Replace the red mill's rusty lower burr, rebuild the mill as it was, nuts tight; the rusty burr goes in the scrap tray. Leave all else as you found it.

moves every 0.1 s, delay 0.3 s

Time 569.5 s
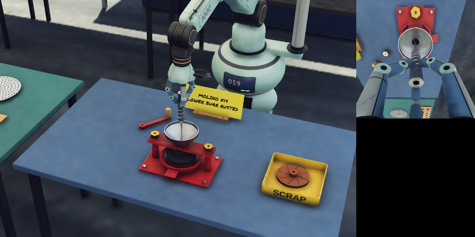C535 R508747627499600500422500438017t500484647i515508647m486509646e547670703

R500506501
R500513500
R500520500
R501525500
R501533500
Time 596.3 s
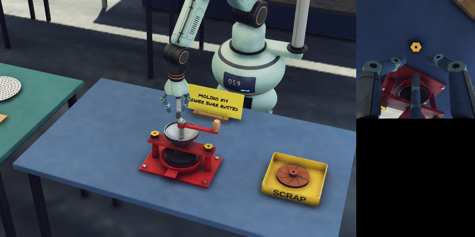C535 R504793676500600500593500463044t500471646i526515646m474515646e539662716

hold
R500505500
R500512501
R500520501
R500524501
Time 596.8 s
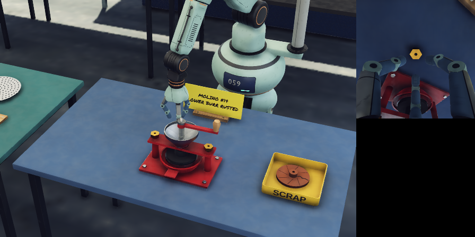C535 R504799677500600500593500463044t500471646i526515646m474515646e537665714

R500525501
R500522500
R500516500
R500511500
R500506500
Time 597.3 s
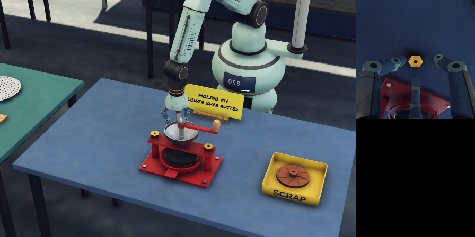C535 R504810678500600500593500463044t500471646i526515646m474515646e533672710

hold
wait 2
Rt500510500i490495500m510494500
hold
R500499501t500511500i490495500m510494500
Rt500501499i497499498m503498498
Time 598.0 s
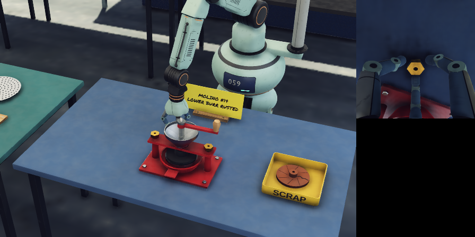C535 R504815678500600500593500463044t500471646i526515646m474515646e531676708

Rt500505497i492495495m509495495
Rt500510495i486492492m515491491
R500500500500501500500t500511495
R500499500
R500497500500501500500
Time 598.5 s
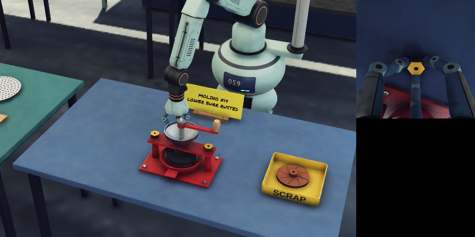C535 R504815678500600500593500463029t500477646i520511646m481511647e531676708

R500493500
R500485499500499500500
R500473499500496500500
R501460497500491500500
R501451492500484500500
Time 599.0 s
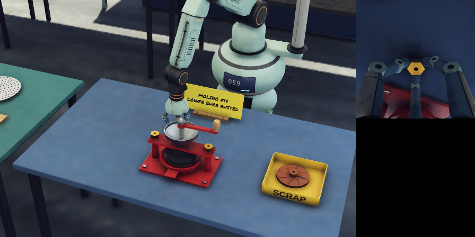C535 R504814678500600500593500462027t500478646i519511646m481510646e532675709

R501449486501478499500
R501450480501474499500
R501452473500472500500
R501456468500470500500
R502461464500470500500
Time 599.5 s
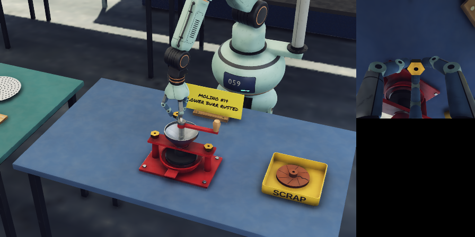C535 R504792675500600500599500484027t500478646i519511646m481510646e540662716

R502465460500470499500
R502469456500470499500
R502474453500471500500
R502478451500474500500
R503483450500477500500
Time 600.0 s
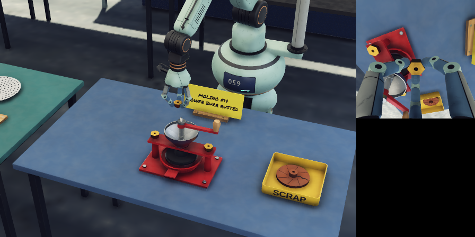C535 R505769657500600500592500539027t500479645i519511646m481510646e546658716

R502491456499483500500
R501499470499490500500
R501502484499495500500
R500502494499498500500
hold
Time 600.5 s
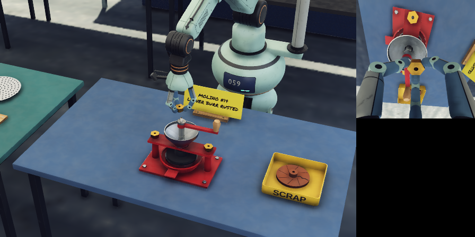C535 R507758631500600501565500576027t500479645i519511646m481510646e546670704

R500500500
hold
R501500500
R501502500499500500500
R502504499
R503504499
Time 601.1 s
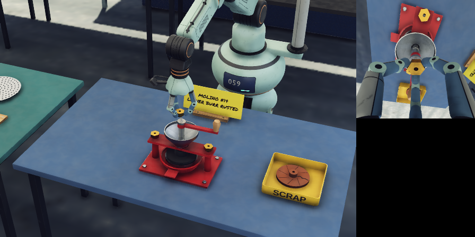C535 R507759627500600500562500579027t500479645i519511646m481510646e546673701

R504504499
R504504500
R502504500
R499504500
R499505500
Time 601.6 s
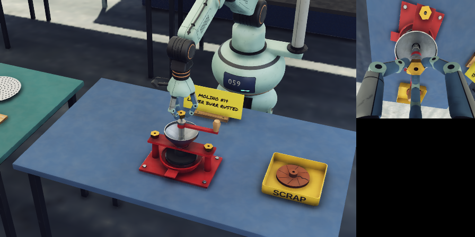C535 R508760627500600499562501579027t500479645i519511646m481510646e546673701

R499504500
R500503500
R500502500
hold
hold
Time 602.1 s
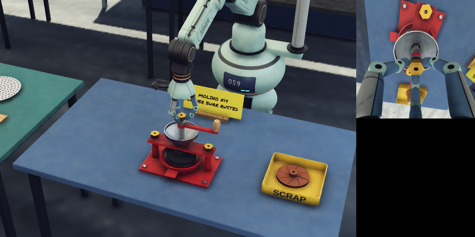C535 R508763627500600499562501579027t500479645i519511646m482510646e546674701

R500501500500510500500
R500501500500522500500
R500501500501536500500
R500501500501547500500
R500501500500554500500
R500501500500555500500m512491493
